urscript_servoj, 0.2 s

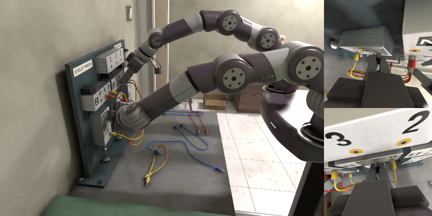R joints -10 46 9 54 -12 33 18, 719 -94 306, 63 0 -78, -1 -100 0, 12. L joints 5 51 37 37 90 46 -47, 717 85 220, 63 -67 -40, 1 -51 86, 12. Torso joints 682. Base. Camera 430 777 592, 13 -90 -42, -99 -14 0
servoj([-0.1775, 0.8115, 0.1582, 0.9407, -0.2028, 0.5771, 0.3172]) # right
rq_move(222) # right
servoj([0.0863, 0.8877, 0.6502, 0.6509, 1.5697, 0.8035, -0.8202]) # left
rq_move(222) # left
set_torso([0.682])
set_base([0.000, 0.000, 0.0000])

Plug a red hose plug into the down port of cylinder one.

servoj([-0.1766, 0.8418, 0.1485, 0.9077, -0.2141, 0.5664, 0.3250]) # right
rq_move(255) # right
servoj([0.0807, 0.9187, 0.6285, 0.6234, 1.5817, 0.7853, -0.8146]) # left
rq_move(254) # left
set_base([0.000, 0.000, 0.0001])
